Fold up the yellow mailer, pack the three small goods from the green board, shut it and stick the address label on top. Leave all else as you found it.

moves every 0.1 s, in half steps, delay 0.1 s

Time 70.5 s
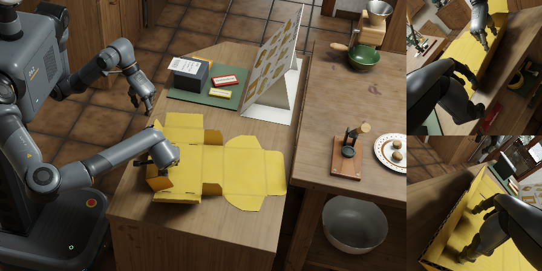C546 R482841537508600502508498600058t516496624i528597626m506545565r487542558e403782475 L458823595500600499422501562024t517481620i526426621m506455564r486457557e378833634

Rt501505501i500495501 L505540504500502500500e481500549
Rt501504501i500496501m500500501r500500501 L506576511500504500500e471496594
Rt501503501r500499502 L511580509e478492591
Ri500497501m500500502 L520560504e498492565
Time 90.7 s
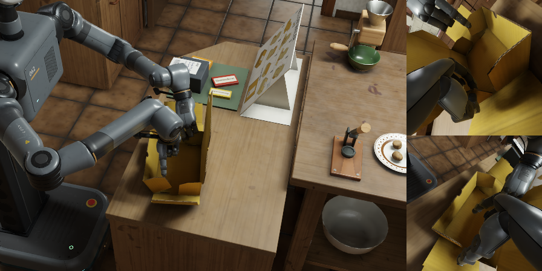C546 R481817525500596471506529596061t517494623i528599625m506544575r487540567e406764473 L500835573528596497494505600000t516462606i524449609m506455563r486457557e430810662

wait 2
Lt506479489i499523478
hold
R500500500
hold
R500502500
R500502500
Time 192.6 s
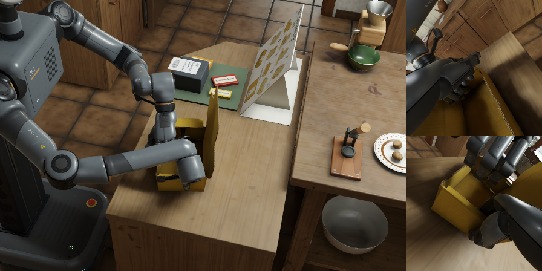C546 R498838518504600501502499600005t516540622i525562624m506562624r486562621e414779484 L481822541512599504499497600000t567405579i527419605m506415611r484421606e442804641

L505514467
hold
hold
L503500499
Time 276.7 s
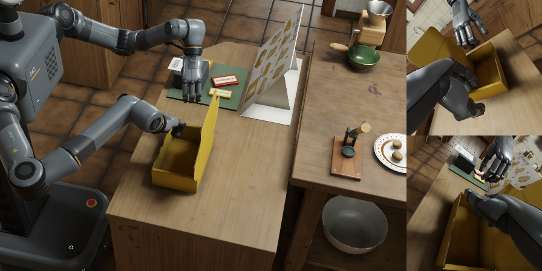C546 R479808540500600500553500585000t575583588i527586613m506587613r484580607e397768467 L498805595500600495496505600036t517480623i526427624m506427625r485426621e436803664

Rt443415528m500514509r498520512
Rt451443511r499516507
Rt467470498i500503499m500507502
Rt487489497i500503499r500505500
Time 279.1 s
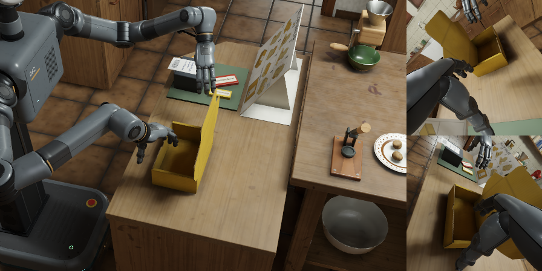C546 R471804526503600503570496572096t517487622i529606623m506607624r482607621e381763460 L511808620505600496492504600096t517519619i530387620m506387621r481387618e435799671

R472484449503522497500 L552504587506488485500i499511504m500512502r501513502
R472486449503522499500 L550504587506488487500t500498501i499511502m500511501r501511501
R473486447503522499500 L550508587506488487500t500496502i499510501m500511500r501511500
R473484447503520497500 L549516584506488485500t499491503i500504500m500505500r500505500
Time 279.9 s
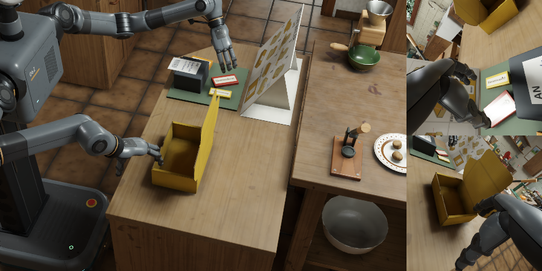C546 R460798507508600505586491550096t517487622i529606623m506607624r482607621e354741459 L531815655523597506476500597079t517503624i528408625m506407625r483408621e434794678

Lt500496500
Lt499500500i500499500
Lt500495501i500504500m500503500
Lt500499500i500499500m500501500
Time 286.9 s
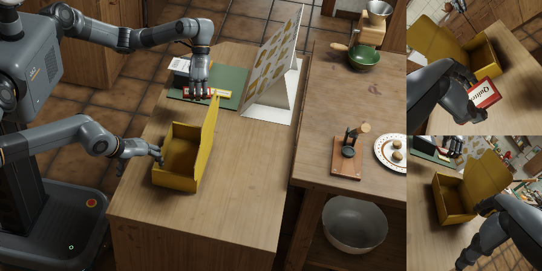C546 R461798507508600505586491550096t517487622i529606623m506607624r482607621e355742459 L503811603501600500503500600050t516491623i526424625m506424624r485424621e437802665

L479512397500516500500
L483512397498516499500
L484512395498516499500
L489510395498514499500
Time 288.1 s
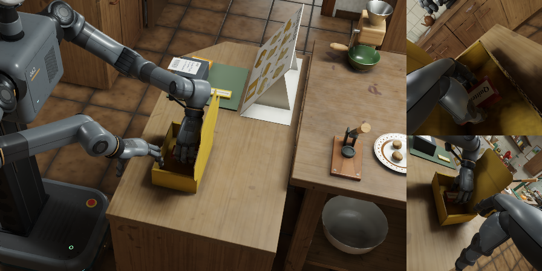C546 R461798506508600505586491550096t517487622i529606623m506607624r482607621e355742459 L496835551500600500523500597050t516491623i526424625m506424624r485424621e442803635

L500518500
L500508500
L499504502
hold
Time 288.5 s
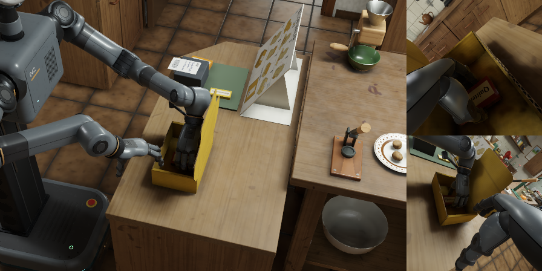C546 R461798506508600505586491550096t517487622i529606623m506607624r482607621e355742459 L496841551500600500523500597050t516491623i526424625m506424624r485424621e441805634

hold
Lt500488500i500505500m500503500
Lt500496500i500502500m500501500r500501500
Lt500501500i500499500m500499500r500499500
Lt500502500r500499500
Lt500502500i500498500m500498500r500498500
Lt500503500i500498500m500498500r500497500
Lt500506500i501493500m500493500r499493500
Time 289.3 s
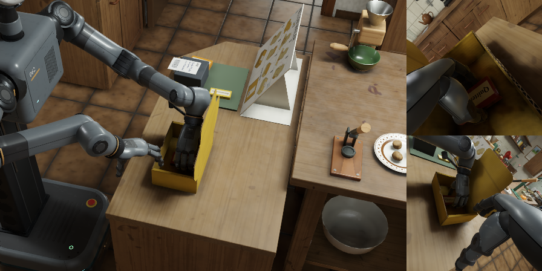C546 R461798506508600505586491550096t517487622i529606623m506607624r482607621e355742459 L496841551500600500523500597053t516492623i526422625m506422625r485423621e441805635

Lt501512500i501487500m500487500r499486500
Lt501518499i502483500m500483500r498483500
Lt501522496i502483500m500482500r498483500
Lt501516495i501488499m500479499r499487500
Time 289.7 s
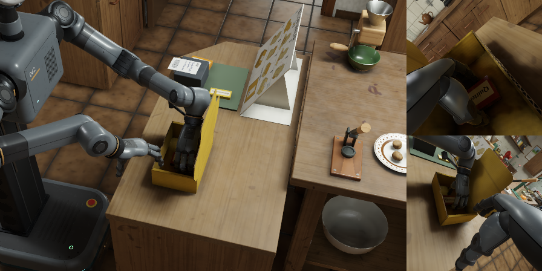C546 R461798506508600505586491550096t517487622i529606623m506607624r482607621e355742459 L496841551500600500523500597078t517504624i528408625m506411625r483409621e441805635

Lt500505498i501492498m500482498
Lt500497501m500487498r499494500
Lm500497500
Lm500504501r500498500
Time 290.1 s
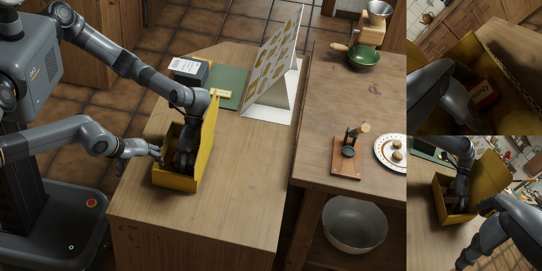C546 R461798506508600505586491550096t517487622i529606623m506607624r482607621e355742459 L496841552500600500523500597096t517517620i529397625m506389624r482396621e441805635

Lm500506501
L500498500
L500496500
L500488500
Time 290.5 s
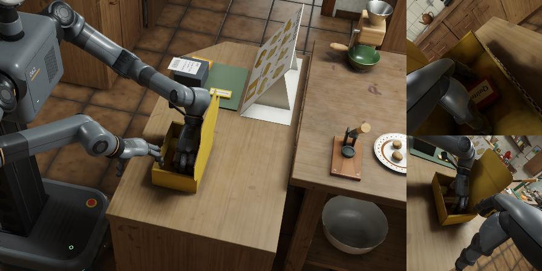C546 R461798506508600505586491550096t517487622i529606623m506607624r482607621e355742459 L496841551500600500523500597096t517513621i529396624m506392624r482393621e441805635

L500468500
L499446502
L494422508
L489404515
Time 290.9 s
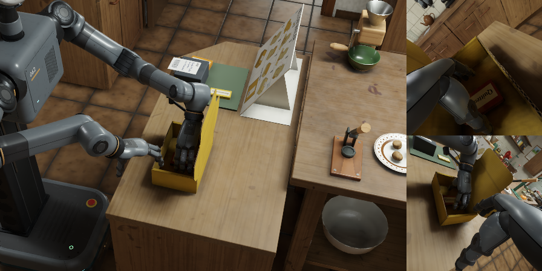C546 R461798506508600505586491550096t517487622i529606623m506607624r482607621e355742459 L496835552500600500523500597096t517513622i529396624m506392624r482393621e442803635

L487400529
L491408546
L502436572
L512464594500498500500
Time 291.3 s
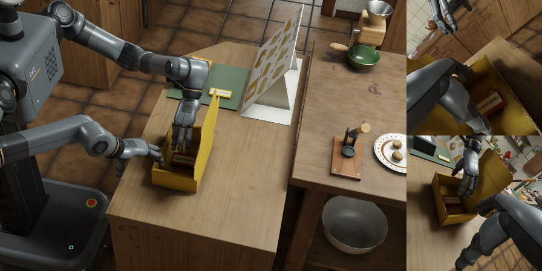C546 R461798506508600505586491550096t517487622i529606623m506607624r482607621e355742459 L493814558500600499523500597096t517513622i529396624m506392624r482393621e445799640

L517484603500488500500
L518492606501476503500
L517494603501468503500
L516494600502464501500
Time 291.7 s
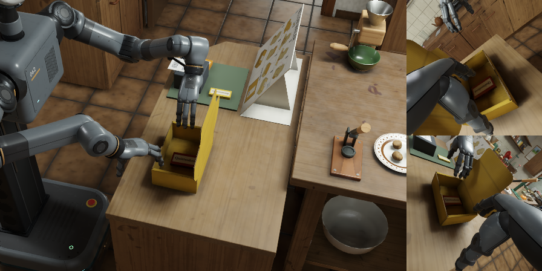C546 R461798507508600505586491550096t517487622i529606623m506607624r482607621e355742459 L496809576501600499516501599096t517513622i529396624m506392624r482393621e442801653

L516494600502462501500
L516496600500462500500e461512551
L516498600500462500500e460512548
L513502601502462501500e460510548
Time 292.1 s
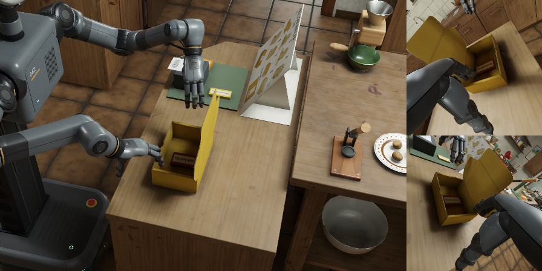C546 R461798506508600505586491550096t517487622i529606623m506607624r482607621e355741459 L500807601501600499485501599096t517513622i529395624m506392624r482393621e434804666

L511504601501464503500
L511504601500464500500
L511504601500462500500
L511504601502462501500
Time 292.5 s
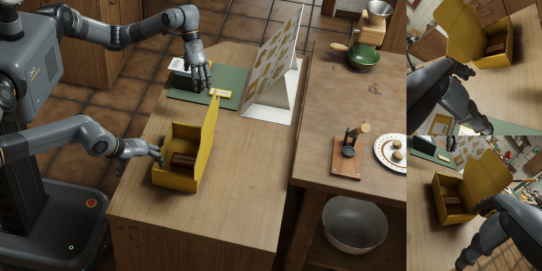C546 R461798506508600505586491550096t517487622i529606623m506607624r482607621e355742459 L502808623501600499458501591096t517513622i529395624m506392624r482393621e425806676

L513504601502462501500
L514504600502462501500
L512504599500464500500
L511504601500462500500
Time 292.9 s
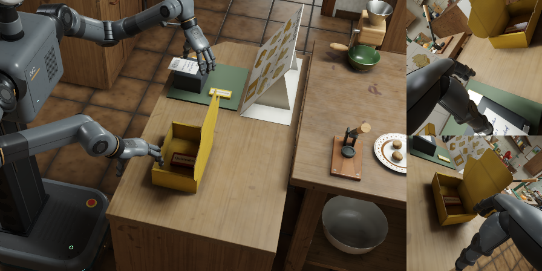C546 R461798506508600505586491550096t517487622i529606623m506607624r482607621e355742459 L505808645500600500434500575096t517513622i529395624m506392624r482393621e417806683

L511504601502462501500
L512504599502462501500e482500512
L513514597500464500500
L513526591500466500500
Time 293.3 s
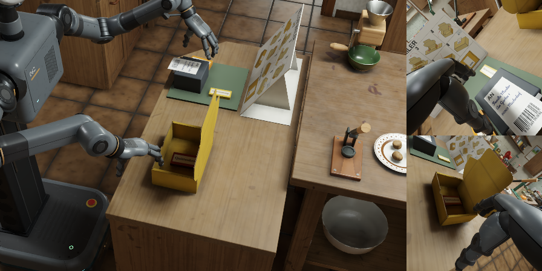C546 R461798507508600505586491550096t517487622i529606623m506607624r482607621e355742459 L507809667500600500415500553096t517513622i529395624m506392624r482393621e411806687

L511540570502478501500
L508546543
L505530519
L502512505
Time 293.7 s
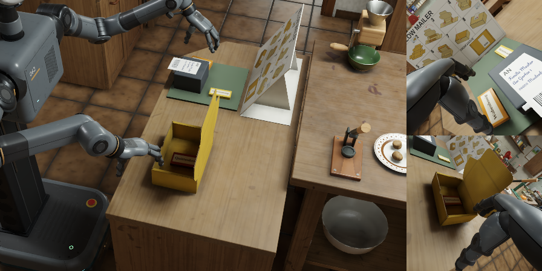C546 R461798507508600505586491550096t517487622i529606623m506607624r482607621e355742459 L510817682500600500408500538096t517513622i529395624m506392624r482393621e408807688

hold
hold
hold
hold
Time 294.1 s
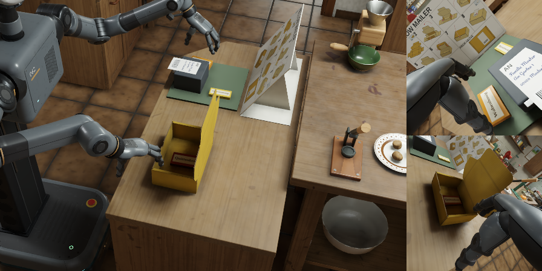C546 R461798506508600505586491550096t517487622i529606623m506607624r482607621e355742459 L510818683500600500408500538096t517513622i529395624m506392624r482393621e408807688

L500498500
hold
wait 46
L501506498t500497501i500502500m500504500r500503500
L501540498500498500500t500502499i500496498m500498499r500498499
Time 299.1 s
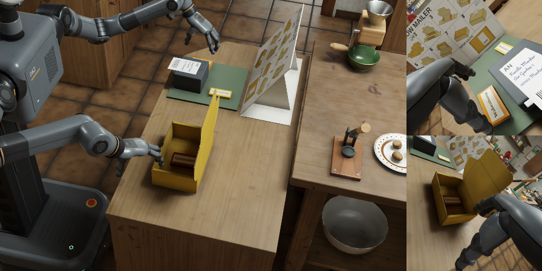C546 R461798506508600505586491550096t517487622i529606623m506607624r482607621e355742459 L510818683500600500408500539096t517513622i529395624m506392624r482393621e408807688

L502576496t500503499r500496498
L501584498501498498500m500496499
L500574500t500502499
L500554500
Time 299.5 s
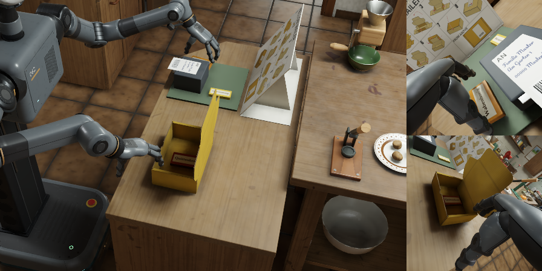C546 R461798506508600505586491550096t517487622i529606623m506607624r482607621e355742459 L510831682500600500407500537096t517515621i529396624m506391623r482390620e405811686

L500534500
L500518500
L500508500i501493497
hold
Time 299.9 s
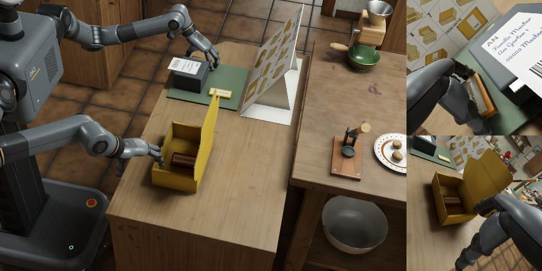C546 R461798506508600505586491550096t517487622i529606623m506607624r482607621e355742459 L510840682500600500407500537096t517516620i529395624m506390623r482390619e403813684

Li501495497
Li500497498
Li500498499
Lt500498501i500504501m500502501r500503502
Lt500493503i499509501m500508502r501509502
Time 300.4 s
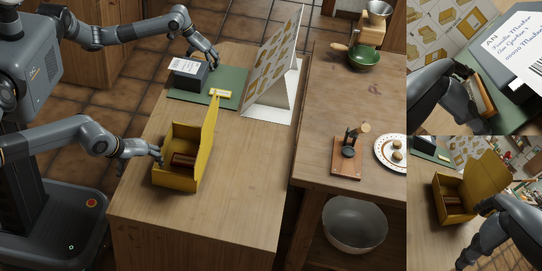C546 R461798506508600505586491550096t517487622i529606623m506607624r482607621e355742459 L510840682501600500407500537096t517516620i529394624m506390623r482390619e403813684

Lt500489503i500504501m500512501r501513501
L500502500499500502500t500490502i500497499m500511501r501512500
Lt500504499m500511501r500504500
Lt500502500i500504501m500500501r500501500
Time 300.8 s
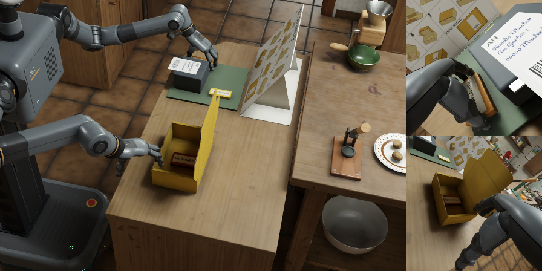C546 R461798506508600505586491550096t517487622i529606623m506607624r482607621e355742459 L510840682501600500407501537092t517507623i529397624m506399624r483403621e403813684

Lt500496501i499509502m500501501r500502500
Lt500484504i499515501m500506500
Lm500507500r500502500
Lr500503500
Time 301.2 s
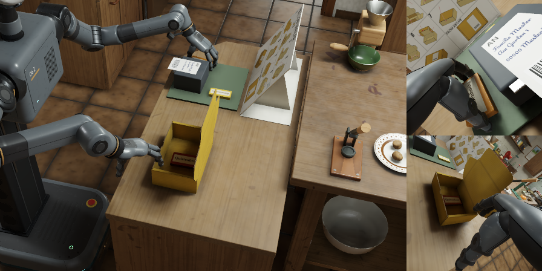C546 R461798506508600505586491550096t517487622i529606623m506607624r482607621e355742459 L510839682501600500407501537089t517509623i528404625m506402624r483403621e403813684

hold
Li500508501
Lr500504501
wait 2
Lr500502500
L499502502
L499494502
L500480500
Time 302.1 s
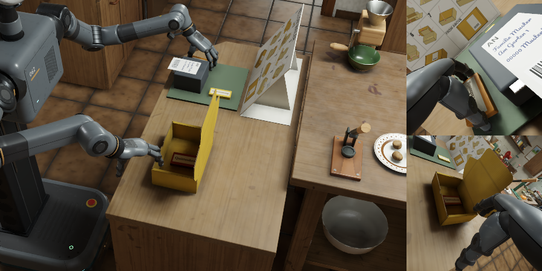C546 R461798506508600505586491550096t517487622i529606623m506607624r482607621e355742459 L510839682500600500407500537089t517509623i528404625m506403624r483404621e403813684

L500460500
L498450499
L498466499
L500486500
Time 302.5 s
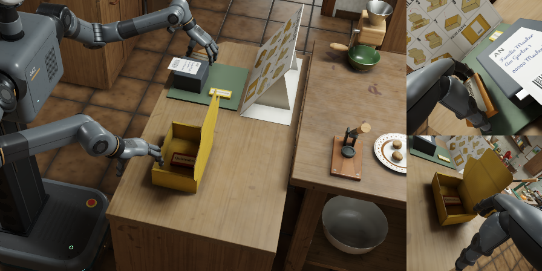C546 R461798506508600505586491550096t517487622i529606623m506607624r482607621e355742459 L510832682500600500407500537089t517509623i528404625m506403624r483404621e404811685

hold
hold
L500454500
L499410493
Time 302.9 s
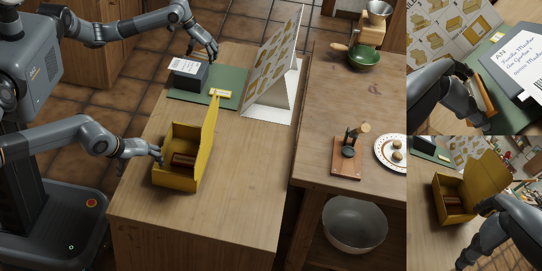C546 R461798507508600505586491550096t517487622i529606623m506607624r482607621e355742459 L510830682500600500407500537089t517509623i528404625m506403624r483404621e405811686

L496402470
L492426442500502500500
L490458422500516500500
L489486410500530500500
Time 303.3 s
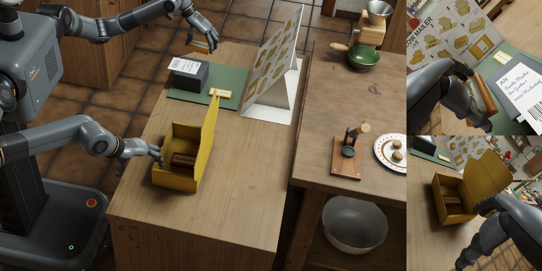C546 R461798506508600505586491550096t517487622i529606623m506607624r482607621e355742459 L509812674501600500408500539089t517509623i528404625m506403624r483404621e409807688

L488496406500536500500
L488498406499536502500e522506479
L491496405500538500500
L491498405500538500500
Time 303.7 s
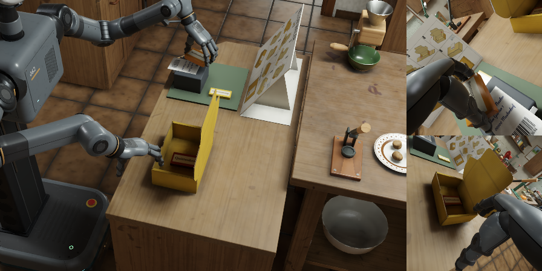C546 R461798507508600505586491550096t517487622i529606623m506607624r482607621e355742459 L507811653500600501421500562089t517509623i528404625m506403624r483404621e413807685

L488498406498538499500
L487496408498538499500t501487503i500508501m500504500r500503501
L487496408500538500500
L488498406499536502500
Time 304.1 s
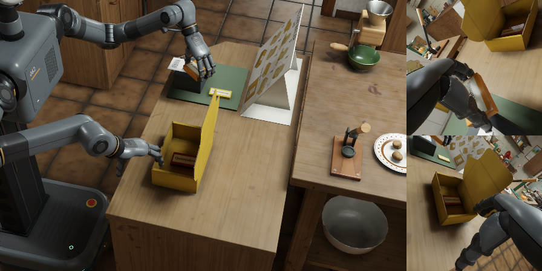C546 R461798507508600505586491550096t517487622i529606623m506607624r482607621e355741459 L505811633501600500443500582089t517509623i528404625m506403624r483404621e419807680

L489498404497536501500t501488503i500508501r499502500
L488498406498538499500
L487498408500538500500
L487498408500536500500e538494451
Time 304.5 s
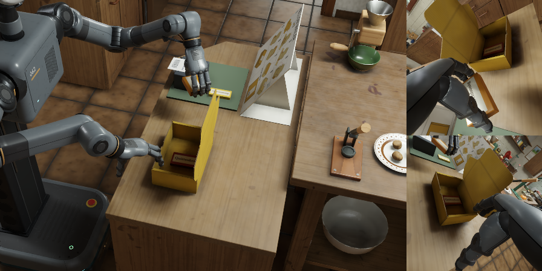C546 R461798506508600505586491550096t517487622i529606623m506607624r482607621e355741459 L502811612500600500468500595089t517509623i528404625m506403624r483404621e428806673

L488502406498536499500e536496446
L486506407498538499500
L485510409500538500500
L485512409500536500500
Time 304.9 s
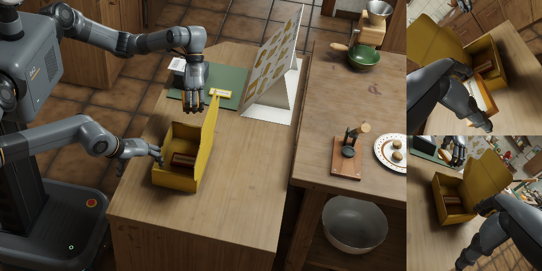C546 R461798506508600505586491550096t517487622i529606623m506607624r482607621e355741459 L499812592500600500496500600089t517509623i528404625m506403624r483404621e436804662

L486510407498536499500
L486508405498534499500
L489506399498522499500t499488503i500508501r499502500
L492510397
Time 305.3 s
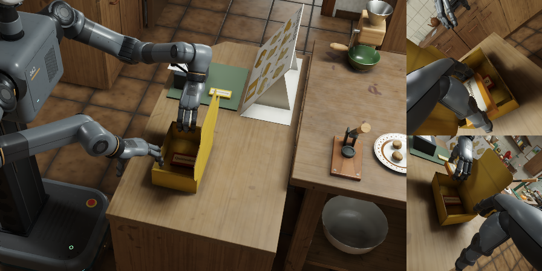C546 R461798506508600505586491550096t517487622i529606623m506607624r482607621e355741459 L497814571499600500522500598089t517509623i528404625m506403624r483404621e443800649

L495528406
L495550421
L496578453
L500594485
